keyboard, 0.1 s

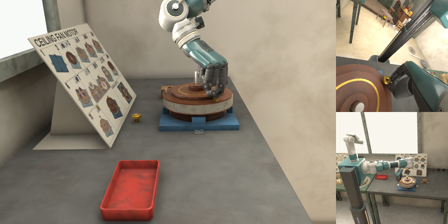R 104 234 774, -1 100 -1, 81 0 -58, 0, tips 16 42 122, 17 61 125, 5 44 118, -10 43 56, -22 42 51. Base. Camera 332, -1 34 94, 100 4 0

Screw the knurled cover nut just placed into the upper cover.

-
